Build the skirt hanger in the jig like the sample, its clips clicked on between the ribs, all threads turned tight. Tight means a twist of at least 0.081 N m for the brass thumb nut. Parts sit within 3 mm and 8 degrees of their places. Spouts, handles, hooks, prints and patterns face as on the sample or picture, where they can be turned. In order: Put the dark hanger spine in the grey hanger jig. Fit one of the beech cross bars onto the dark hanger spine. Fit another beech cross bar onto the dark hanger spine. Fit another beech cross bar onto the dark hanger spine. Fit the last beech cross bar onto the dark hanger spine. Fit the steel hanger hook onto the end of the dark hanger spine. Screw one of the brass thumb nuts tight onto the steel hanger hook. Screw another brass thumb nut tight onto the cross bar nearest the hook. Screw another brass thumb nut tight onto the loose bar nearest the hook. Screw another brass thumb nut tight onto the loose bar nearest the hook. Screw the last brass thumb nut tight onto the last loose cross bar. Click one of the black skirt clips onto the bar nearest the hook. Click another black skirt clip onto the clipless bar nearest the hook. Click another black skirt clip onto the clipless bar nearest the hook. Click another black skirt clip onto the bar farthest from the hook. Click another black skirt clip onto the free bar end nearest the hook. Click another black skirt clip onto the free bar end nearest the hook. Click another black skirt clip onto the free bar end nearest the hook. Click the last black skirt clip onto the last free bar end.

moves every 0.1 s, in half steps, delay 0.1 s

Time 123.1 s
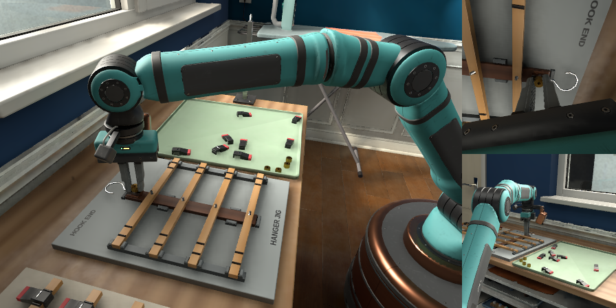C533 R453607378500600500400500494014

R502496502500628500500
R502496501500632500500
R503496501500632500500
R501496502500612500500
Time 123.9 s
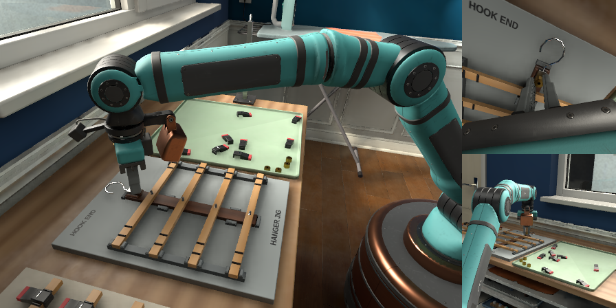C533 R453607378500600500464500593014

hold
R502496501500502500510
R502496501500496500508
R502498501500456500500
R502498501500410500500
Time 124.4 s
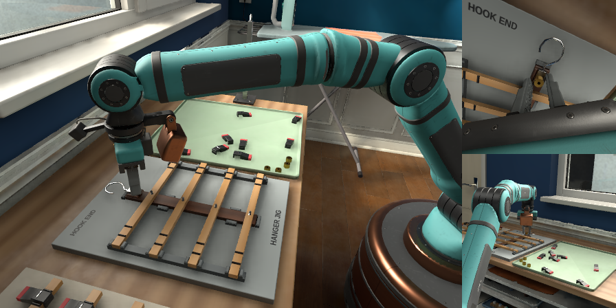C533 R453607378500600500464500593022

R504498502500378500500
R503496502500368500500
R503496503500366500500
R501496502500366500500
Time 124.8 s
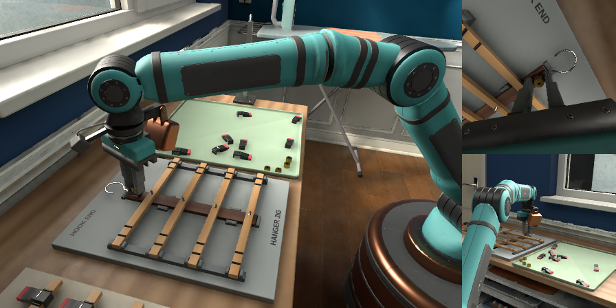C533 R453607378500600500415500553022

R501496502500366500500
R502496502500368500500
R502496500500368500500
R504496501499366502500
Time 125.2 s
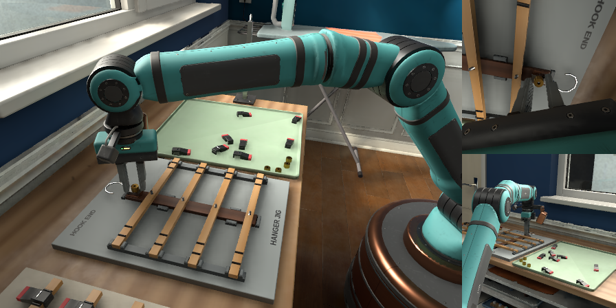C533 R453607378500600500404500473022

R502498501499366502500
R503496503499366502500
R501496502500366500500
R503496501500366500500
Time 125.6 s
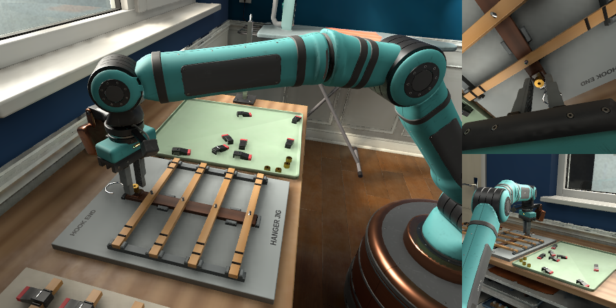C533 R453607378500600500455500411022

R502496501500366500500
R502498502500366500500
R502496502500366500500
R502498501498368499500
